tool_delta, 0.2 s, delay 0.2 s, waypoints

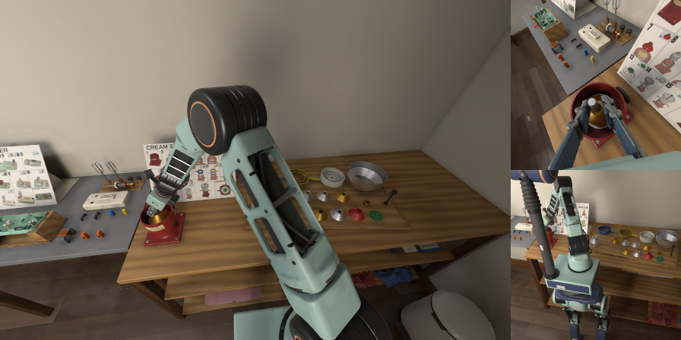R -400 608 442, -57 81 16, 28 0 96, 27. Base. Camera 761, 0 67 74, 100 0 0

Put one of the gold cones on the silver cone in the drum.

R498499502500499500494 B499500500
